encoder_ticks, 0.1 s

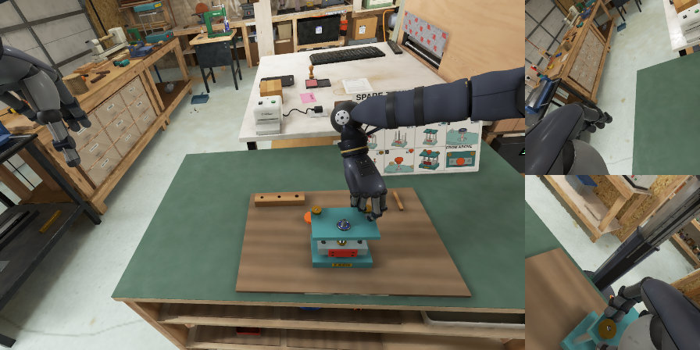R joints 70 40 -90 74 106 -98 -133, 466 -254 168, 0 1 -100, -97 23 0, 31, tips 15 24 124, 23 70 125, 6 70 125, -10 40 66, -21 39 60. L joints 85 45 -56 102 62 -97 46, 584 222 497, 0 0 -100, -100 0 0, 96, tips 15 12 123, 21 -106 124, 4 -106 125, -13 -107 122, -28 -104 102. Torso joints 906. Base. Camera 188 97 646, 72 -26 -64, -44 -89 -13
2846,2506,1020,2894,3257,929,531,31,15,24,124,23,70,125,6,70,125,-10,40,66,-21,39,60,3012,2563,1410,3208,2758,949,2575,96,15,12,123,21,-106,124,4,-106,125,-13,-107,122,-28,-104,102,906,0,0,2048

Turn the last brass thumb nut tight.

2856,2493,1002,2896,3239,914,501,31,15,24,124,23,70,125,6,69,125,-10,40,65,-21,39,60,3012,2562,1410,3208,2758,948,2576,96,15,12,123,21,-106,124,4,-106,125,-13,-107,122,-28,-104,102,906,0,0,2048
